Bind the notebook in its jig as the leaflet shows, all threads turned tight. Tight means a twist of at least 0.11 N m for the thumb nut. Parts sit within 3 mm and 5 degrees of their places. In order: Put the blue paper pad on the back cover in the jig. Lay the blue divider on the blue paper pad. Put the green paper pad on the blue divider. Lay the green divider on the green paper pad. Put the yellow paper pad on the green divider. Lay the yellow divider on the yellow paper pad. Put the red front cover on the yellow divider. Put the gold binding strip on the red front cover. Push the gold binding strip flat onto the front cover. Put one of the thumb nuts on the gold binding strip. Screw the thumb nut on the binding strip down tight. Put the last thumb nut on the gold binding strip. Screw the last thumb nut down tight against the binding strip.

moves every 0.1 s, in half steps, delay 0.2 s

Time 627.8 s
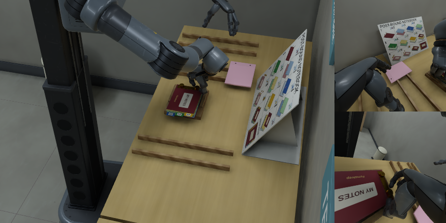C542 R519810627501600500445500584016t517524607i526569609m506544574r487541566e495715545 L544781685475588460410495544096t517512622i529395624m506393625r482393621e454714749

R494498504498394502500
R494498502498400502500
R494500500498416500500e513494576
R496500498498438500500
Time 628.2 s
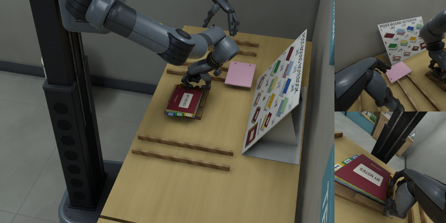C542 R518810627500600501402500522016t517524607i526569609m506544574r487541566e500716565 L544781685475588460410495544096t517512622i529395624m506393625r482393621e454714749

R498498498498468500500
R500500498498490500500
hold
hold
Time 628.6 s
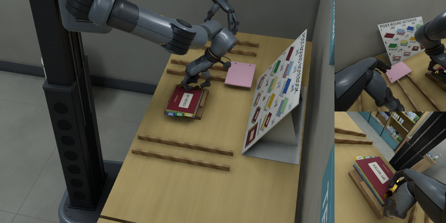C542 R517810627500600501400500493016t517524607i526569609m506544574r487541566e501715572 L544781685475588459410495544096t517512622i529395624m506393625r482393621e454714749

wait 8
Rt500501500i500499500
R500500502t501503499i500497499m500500499r500500499
Rt500504500i499496500m500500501r500499500
Rt500509500i500495500
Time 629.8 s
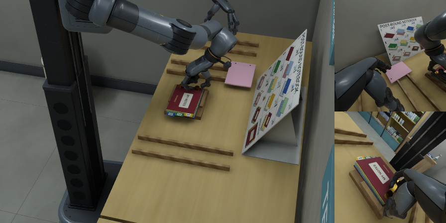C542 R517810627500600500400500493016t517524607i526568609m506544574r487541566e501715572 L544781685475588459410495544096t517512622i529395624m506393625r482393621e454714749

Rt500508501i500496501m500500501r500500501
Rt500501500i500495500
Rt500495500i499495500
Rt501498498i500498498m500500499r500500499
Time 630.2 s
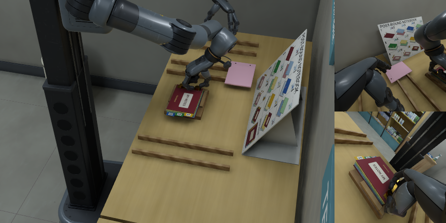C542 R517810627500600500400500493006t517531608i525563609m506544575r487540567e501715572 L544781685475588459410495544096t517512622i529395624m506393625r482393621e454714749

Rt501504498i500496497m500500497r500500497
Ri500496497
Rt500502499i500498499m500500497r500500497
Rt500503499i500496499m500500497r500500497
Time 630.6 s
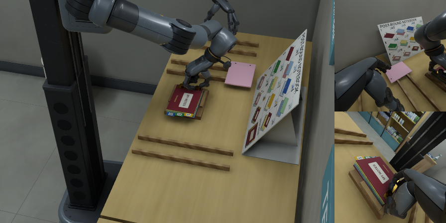C542 R517811627500600500400500493007t518529607i525560608m506544574r487540566e501715572 L544781685475588459410495544096t517512622i529395624m506393625r482393621e454714749

R500498500500512500500m500500497r500500497
R500498500500536500500t500504500m500500497r500500497
R502500500502564500500i500495498m500500497r500500497
R504502500502586500500t501505499m500500497e489502424
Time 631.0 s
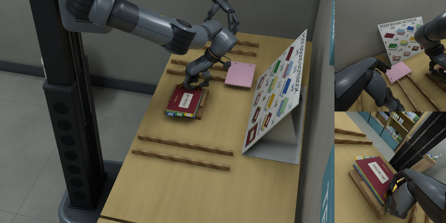C542 R517810627500600500400500496005t517530607i525559608m506544570r487540562e500715571 L544781685475588459410495544096t517512622i529395624m506393625r482393621e454714749

R504502498502598500500t502506498i500495498m500500497r500501497
R504502498502602500500t502507498i499494498m500500497
R504502496502602500500t502508497i499493497e473490413
R504502494500598498500t502509497i499492496m500501498r500501499
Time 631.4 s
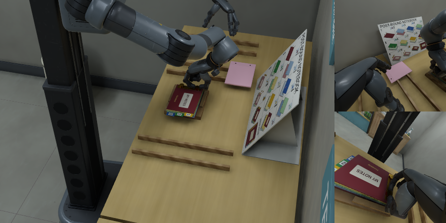C542 R518810628500600500416500554004t516531607i525558608m506544566r487541559e498716556 L544781685475588459410495544096t517512622i529395624m506393625r482393621e454714749

R504504494500592498500i499491495
R502504496502582500500t503510496r500501499e464508443
R500504496504574500500t503509497i499491496e440544446
R496504498502572500500r500501500
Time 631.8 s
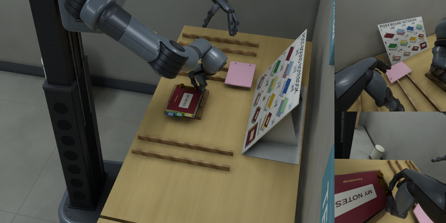C542 R519810627500600499483501598004t516531607i525558608m506545564r487542557e491713537 L544781685475588459410495544096t517512622i529395624m506393625r482393621e454714749

R494504500502576500500
R494504500500580498500t503508497i499492496
R494504500500588498500t503507497i499493496
R494504500500596498500t503506498i500494497
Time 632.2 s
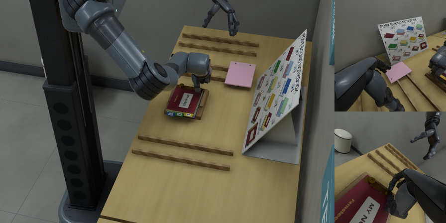C542 R520810626499600501532500595004t516531607i525558609m506545564r486543556e477726530 L544781685475588460410495544096t517512622i529395624m506393625r482393621e454714749

R494502498500590498500t501503499i500498499
R494502500498574498500t500499500i500501500
R496504502498544498500
R498504500498518500500
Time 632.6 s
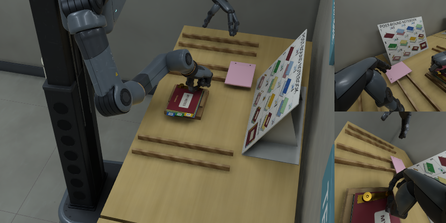C542 R520809625499600501585500553004t516531607i525558609m506545564r486543557e450747538 L544781685475588460410495544096t517512622i529395624m506393625r482393621e454714749

R500502500498484500500
R502502502498454500500t500497500i500503500
R502502502500426500500t501491501i501511500m500499504r500499503
R502500504500406500500t502490501m500500506r500499505e612416434
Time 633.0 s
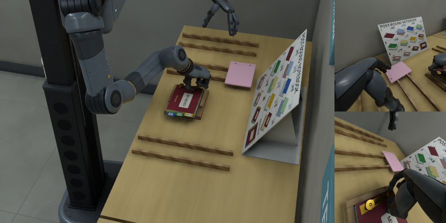C542 R519810625500600500589500545006t516530607i525559609m506545564r486543557e448749540 L544781685475588459410495544096t517512622i529395624m506393625r482393621e454714749

R502500502500406500500t502495500i501506500m500500506r500499505
R502498500500412502500t501501500m500500506r500499505
R502498500500418502500m500500505r500499505
R504498498500428500500m500500504r500499504
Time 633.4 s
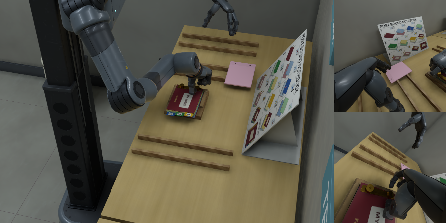C542 R519810626500600500542500591020t517521608i526569609m506544570r487542561e474729531 L544781685475588460410495544096t517512622i529395624m506393625r482393621e454714749

R504498498498434500500
R500498500498432502500
R496498504498422502500
R494498508500412502500
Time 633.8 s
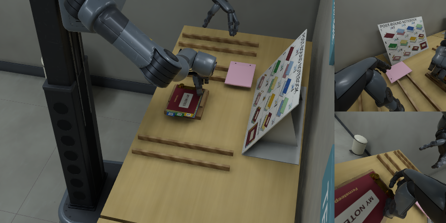C542 R520810626501600500488500599017t517523608i526569609m506544574r487541566e493711539 L544781685475588460410495544096t517512622i529395624m506393625r482393621e454714749

R492498506500404502500
R492498504498398502500r500500501
R494498502498396502500e525504595
R496498500498398502500
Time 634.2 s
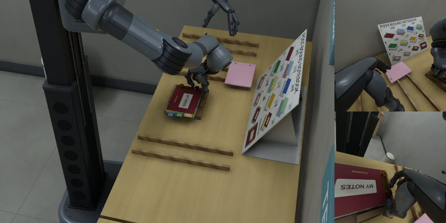C542 R519810627501600501436500577017t517523608i526569609m506544574r487541566e496714549 L544781685475588460410495544096t517512622i529395624m506393625r482393621e454714749

R496498500496410500500
R496500500496428500500e508494564
R498500498498456500500
hold
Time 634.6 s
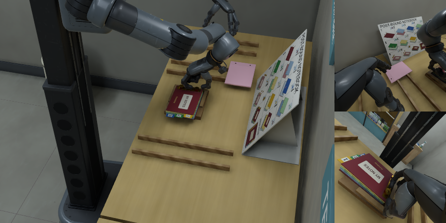C542 R517810627500600501400500506017t517524608i526569609m506544574r487541567e501714570 L544781685475588459410495544096t517512622i529395624m506393625r482393621e454714749

hold
hold
hold
hold
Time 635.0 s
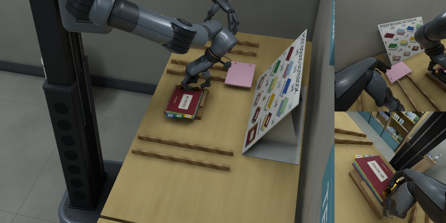C542 R517810627500600501400500493017t517524608i526569609m506544574r487541567e501714572 L544781685475588459410495544096t517512622i529395624m506393625r482393621e454714749

hold
hold
hold
hold
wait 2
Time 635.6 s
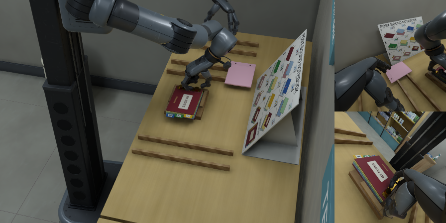C542 R517811627500600500400500493017t517524608i526569609m506544574r487541567e501714572 L544781685475588459410495544096t517512622i529395624m506393625r482393621e454714749

hold
R498500494t500501500i500498500
R498500488t500502499i500498499r500500499
R498500490t500506498i499495498m500500498r500500498
Rt500504500i500496500m500500501r500499500
Rt500508501i500496501
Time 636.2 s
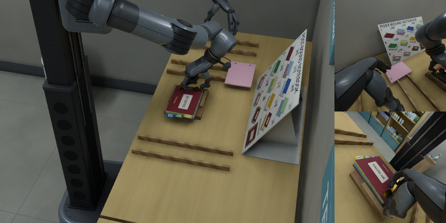C542 R517810626500600500400500493015t518525607i526567608m506544574r487541567e501714571 L544781685475588459410495544096t517512622i529395624m506393625r482393621e454714749

Ri500496501r500500501
Rt500498500i500496500
R498500500500498500500i500499500
Rt501501498i500496498m500500498r500500498
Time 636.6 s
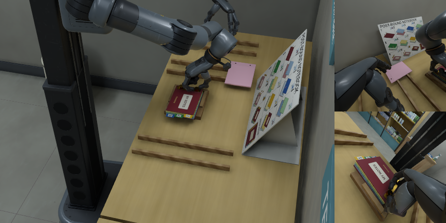C542 R517810626500600500400500493006t517530608i525562609m506544575r487540567e501714570 L544781685475588459410495544096t517512622i529395624m506393625r482393621e454714749

Rt501509497i499492496m500500497r500500497
Rt500506498i499495498
R500500500500504500500m500500497r500500497
R502500500500526500500m500500497r500500497
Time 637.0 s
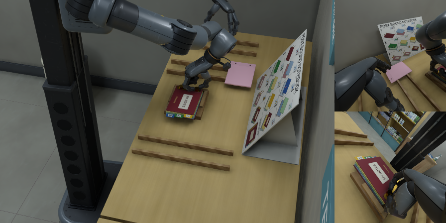C542 R517811625500600500400500493005t518530607i525559608m506544573r487540564e501714570 L544781685475588459410495544096t517512622i529395624m506393625r482393621e454714749

R502500502500554500500m500500497
R502500502502578500500t501504499i500495498m500500497r500500497e492500436
R504500502502594500500
R506500502502602500500t502505499m500500497r500500497
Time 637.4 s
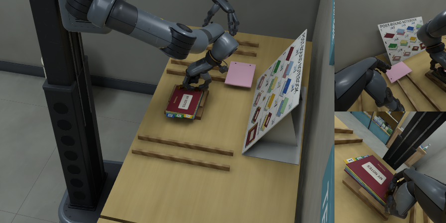C542 R517810626500600500402500521004t517531607i525559608m506544570r487540561e500715566 L544781685475588459410495544096t517512622i529395624m506393625r482393621e454714749

R506500500502602498500t502506498i500494498m500500497r500501498e475492413
R504500500502598498500t502507497i500493497m500500497r500501498
R506502498502592498500t502509497i500492496m500500497
R504502498502582500500i499492496m500501498r500501499
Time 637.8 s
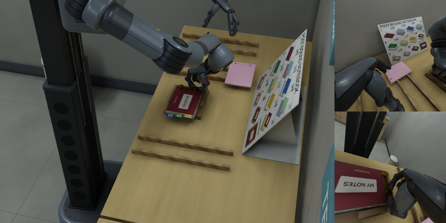C542 R518810626500600500452500588004t517531607i525558608m506544565r487541558e495713544 L544781685475588459410495544096t517512622i529395624m506393625r482393621e454714749

R502502498502572500500e466510455
R500502502502564500500r500501499e440548454
R496502504502566500500t502508497
R496504502500572500500i499493496
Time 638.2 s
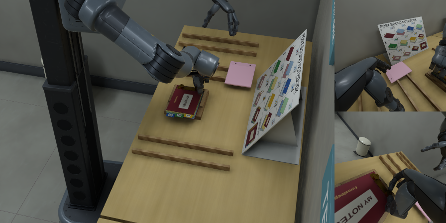C542 R519810626499600501507500600004t516531607i525558609m506545563r487542557e487715533 L544781685475588459410495544096t517512622i529395624m506393625r482393621e454714749

R496504502500578500500t503507497i500494496
R494504502500590498500t504506498i500494497
R494502502500598498500t503505498i500496497
R494502502500588498500t501502499i500498499
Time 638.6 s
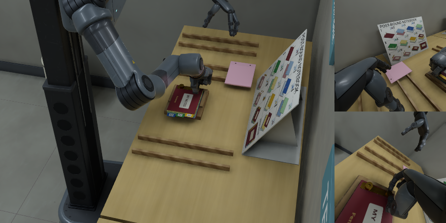C542 R520810625499600501555500584004t515531607i525558609m506545563r486543556e470732530 L544781685475588460410495544096t517512622i529395624m506393625r482393621e454714749

R496502502498570498500t500499500i500501500
R496502502498542500500
R498502500498518500500t500498500i500502500
Rt500497500i500503500
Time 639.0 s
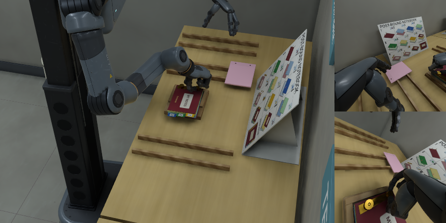C542 R520810625500600501592500539006t514530607i525559609m506545563r486543556e446750542 L544781685475588459410495544096t517512622i529395624m506393625r482393621e454714749

R502502500498502500500t501494500i501506500m500500501r500500501
Rt502494500i501507500m500499505r500499505
Rt502498500m500498507r500497506
Ri500502500m500499508r500498507
